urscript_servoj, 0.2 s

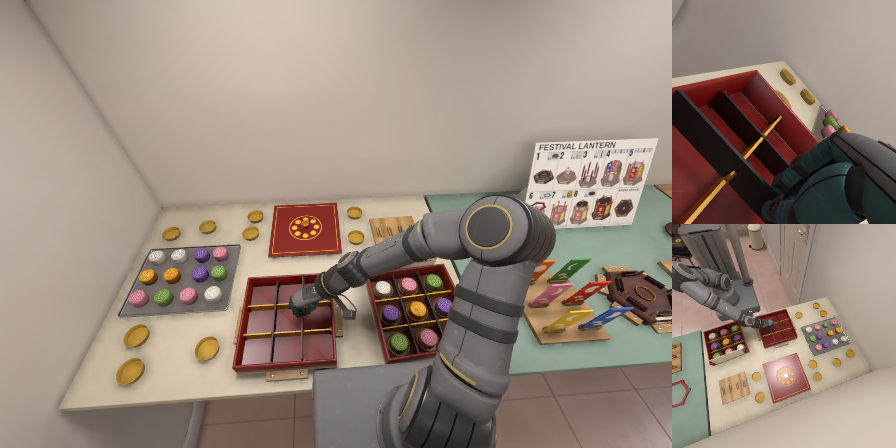R joints 35 42 53 132 -138 -17 58, 330 214 55, 1 13 -99, -1 99 13, 0, tips 13 35 104, 18 45 105, 3 45 105. Torso joints 581. Base. Head -5 48. Camera 19 152 732, 67 -5 -74, -8 -100 0
servoj([0.6157, 0.7267, 0.9327, 2.2995, -2.4151, -0.3037, 1.0068])
rq_move(255)
set_thumb([0.013, 0.035, 0.104])
set_index([0.018, 0.045, 0.105])
set_middle([0.003, 0.045, 0.105])
set_torso([0.581])
set_base([0.000, 0.000, 0.0000])
set_head([-0.0805, 0.8301])

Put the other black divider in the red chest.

servoj([0.6072, 0.7587, 0.9190, 2.2946, -2.4181, -0.2833, 0.9875])
set_thumb([0.018, 0.061, 0.090])
set_index([0.016, 0.027, 0.097])
set_middle([0.004, 0.036, 0.100])
set_base([0.000, 0.000, -0.0001])
set_head([-0.0826, 0.8300])
